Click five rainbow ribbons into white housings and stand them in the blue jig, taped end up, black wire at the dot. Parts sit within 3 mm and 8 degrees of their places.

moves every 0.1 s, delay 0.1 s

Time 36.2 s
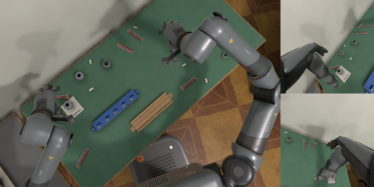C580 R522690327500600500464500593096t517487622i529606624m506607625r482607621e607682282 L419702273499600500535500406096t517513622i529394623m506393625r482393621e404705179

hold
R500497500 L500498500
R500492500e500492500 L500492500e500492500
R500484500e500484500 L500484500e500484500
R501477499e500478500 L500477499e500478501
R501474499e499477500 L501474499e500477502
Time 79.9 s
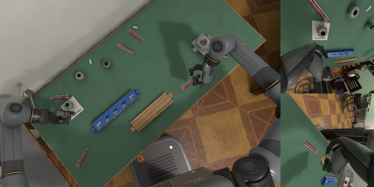C580 R551743308435576502540536416007t517529608i525561610m506544568r487542561e630689265 L422736265600501495501400502016t517476607i526432609m506456575r487459566e406684188

R445487487529481495500i500495497m500500498
R445491486529481493500r500501498
R445495485529481492500m500500498
R445500484528481491500
R445505482528481489500
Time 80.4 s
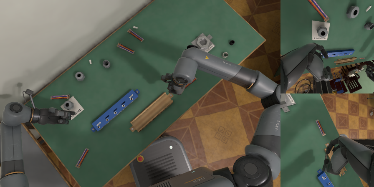C580 R521737301440577522569564466008t517528608i525560609m506544566r487542558e617687276 L422736265600501495501400502016t517476607i526432609m506456575r487459566e406684188

R445509481528482487500
R445513480527482486500
R447518478526482485500
R449524477526482484500e417494502
R453529478524484485500e416481495
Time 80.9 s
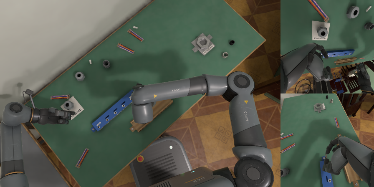C580 R492745290448575541585547523008t517528608i525560609m506544565r487543558e581688287 L422736265600501495501400502016t517476607i526432609m506456575r487459566e406684188

R460532481520486486500e420479485
R471530485515489489500e437487480
R482526490510493492500e458498481
R491519495505496496500e477505487
R497512498
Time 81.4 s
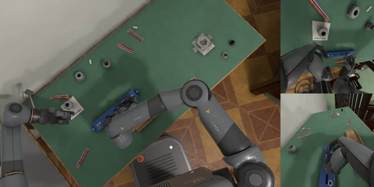C580 R475760282453571553584517551008t517528608i525560609m506544565r487543558e544682279 L422736265600501495501400502016t517476607i526432609m506456575r487459566e406684188

R500506499i500496498
Rt501503498i500497499m500500501r500499501
R500501500m500500502
Rm500500503r500499502
hold
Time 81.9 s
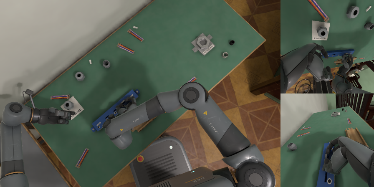C580 R475763282453571553584517552007t517528608i525561610m506544566r487542559e542683277 L422736265600501495501400502016t517476607i526432609m506456575r487459566e406684188

hold
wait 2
R501500498
R502500497500500499500
R502500497
R501500497
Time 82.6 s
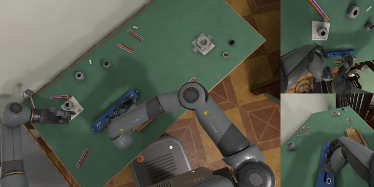C580 R475763282453571553584516552007t517528608i525561610m506544568r487541560e542683277 L422736265600501495501400502016t517476607i526432609m506456575r487459566e406684188

hold
hold
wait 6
R500501500
R500503499501500500500
R500503499
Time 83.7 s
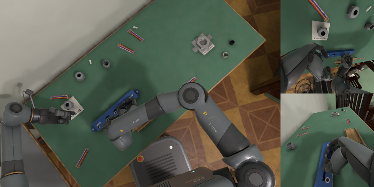C580 R476763281454571553584516552007t517528608i525561610m506544568r487541560e542684277 L422736265600501495501400502016t517476607i526432609m506456575r487459566e406684188

R500502500
hold
R501501500t500501500m500500501r500500501
hold
hold
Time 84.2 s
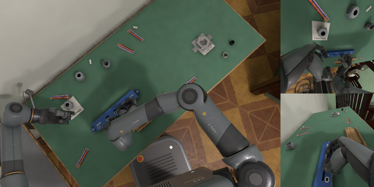C580 R476764281454571553584516552007t517528608i525561610m506544568r487541561e541684277 L422736265600501495501400502016t517476607i526432609m506456575r487459566e406684188

hold
hold
hold
hold
R500500500i500498499
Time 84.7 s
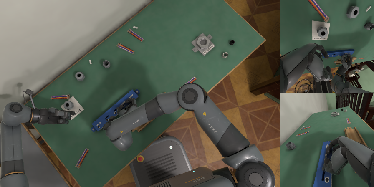C580 R476764281454571553584516552008t517528608i525560609m506544569r487541561e541684277 L422736265600501495501400502016t517476607i526432609m506456575r487459566e406684188

R500501500t500501500i500500501
Rt500499500i500501500
Rt500498500i500502500
Rt500496500i500503499
Rt500496500i500504500
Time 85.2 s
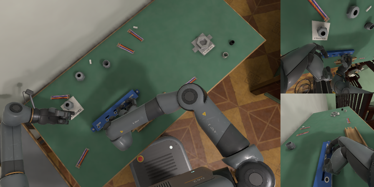C580 R476764281454571553584516552009t517527608i525561610m506544569r487541561e541684276 L422736265600501495501400502016t517476607i526432609m506456575r487459566e406684188

Rt500496500i501507500m500500502r500499502
Rt500499500m500500504r500499504
Rm500500505r500499504
Rr500500503
Rm500500502r500500502
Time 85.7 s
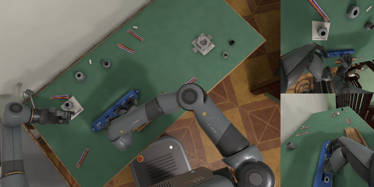C580 R476764281454571553584516552016t517524608i526569610m506544573r487540565e541685276 L422736265600501495501400502016t517476607i526432609m506456575r487459566e406684188

Rm500500501
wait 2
R500498500
R500494500
R500487500
R500480500
R500473500
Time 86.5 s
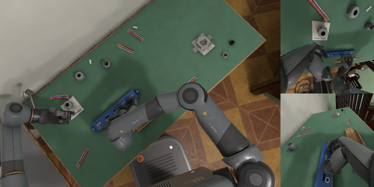C580 R476761281454571553584516552016t517524608i526569610m506544575r487540566e541683277 L422736265600501495501400502016t517476607i526432609m506456575r487459566e406684188

R500468500
R500472500e501480503
R500480500e498478501
R500490500e498486500
R500497500e499494500
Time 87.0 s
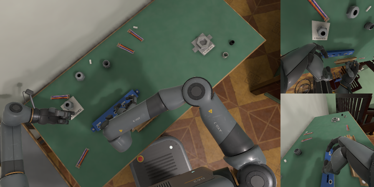C580 R476747281454571553584516552016t517524608i526569610m506544575r487540566e542672279 L422735265600501495501400502016t517476607i526432609m506456575r487459566e406684188

R500500500
hold
B500500501
B500500510
B500500526
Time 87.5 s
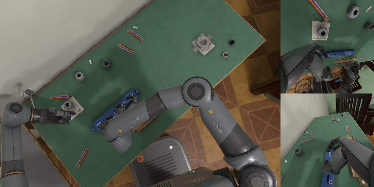C580 R476747281454571553584516552016t517524608i526569610m506544575r487540566e542671279 L422736265600501495501400502016t517476607i526432609m506456575r487459566e406684188

R499500499 L499500499 B500500545
L498500497 B500500558
R498499498 L498500497 B500500565
B500500565
B500500560
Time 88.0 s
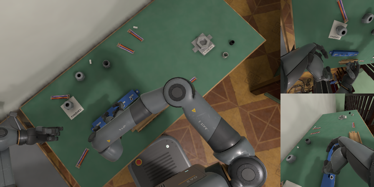C580 R459747269446571545574516565016t517524608i526569610m506544575r487540566e525671279 L409736244599501511501400502016t517476607i526432609m506456575r487459566e406684166

B500500549
B500500533
L501500501 B500500515
R502500502 L502500503
hold
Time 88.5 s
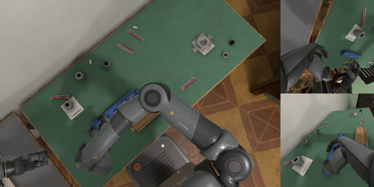C580 R445747256439571536563515576016t517524608i526569610m506544575r487540566e509671275 L400736223596501527501400502016t517476607i526432609m506456575r487459566e409684146

hold
hold
R499500499
hold
L500499500
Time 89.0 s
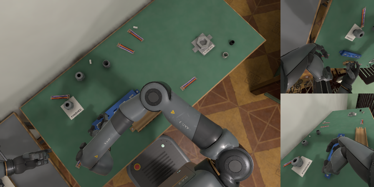C580 R446747257439571536563516576016t517524608i526569610m506544575r487540566e509671276 L400736224596501526501400502016t517476607i526432609m506456575r487459566e409684146

hold
hold
R501500504498503501500t500499499i500501499
R502501511495508502500t500497499i500503499
R505501520492514504500
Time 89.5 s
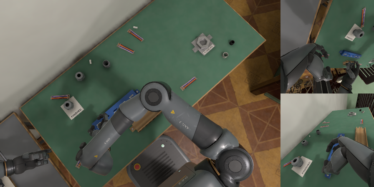C580 R446747257439571536564517575016t517524608i526569609m506544575r487540566e510671276 L400735224596501526501400502016t517476607i526432609m506456575r487459566e409684146

R507502528489519506500t500498500i500502500
R508502535486525508500
R510503539484528509500
R511503541484529510500
R511503541484530511500
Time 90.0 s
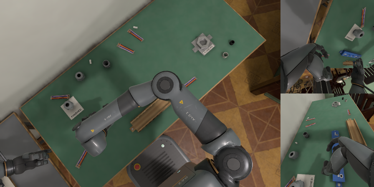C580 R449748273447573543584538539020t517521607i526572609m506544575r487540566e520675285 L400735224596501526501400502016t517476607i526432609m506456575r487459566e409684146

R511502540485530511500
R511502540486530512500
R512503539487530513500
R513503539488530513500
R512503539489530513500
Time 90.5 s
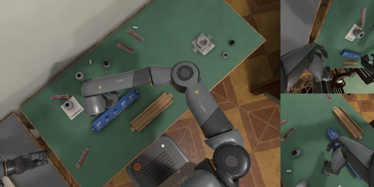C580 R455749295457576549577559477020t517521607i526572609m506544575r487540566e536681294 L400735224596501526501400502016t517476607i526432609m506456575r487459566e409684146

R512503539489531513500
R513503538490531514500
R513503538491531515500
R513503537492530515500
R513502537493530515500
